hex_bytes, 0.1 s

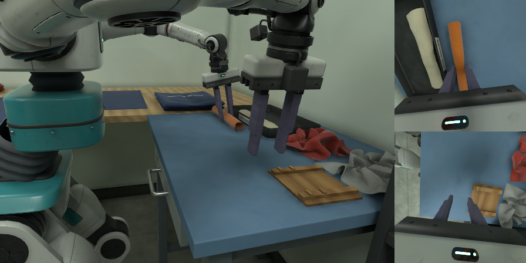R 138 176 460, -4 99 14, 97 0 26, 46. L 116 241 952, 20 98 5, -94 21 -26, 27. Base. Camera 1087, 1 31 95, 100 -3 0

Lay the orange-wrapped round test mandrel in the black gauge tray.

800800800800800800A418077EB7AE800800800FFD800800800
